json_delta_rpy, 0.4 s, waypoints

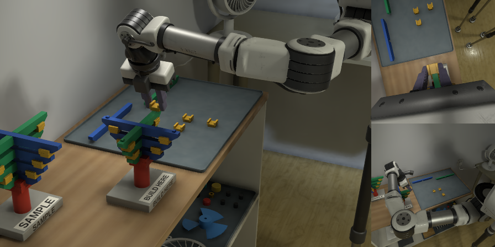R 722 77 195, -15 -34 -93, -92 39 0, 25. Base. Camera 647 1374 814, 0 -89 -46, -100 -1 1

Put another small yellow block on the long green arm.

{"arm": {"grip": 0.36}}
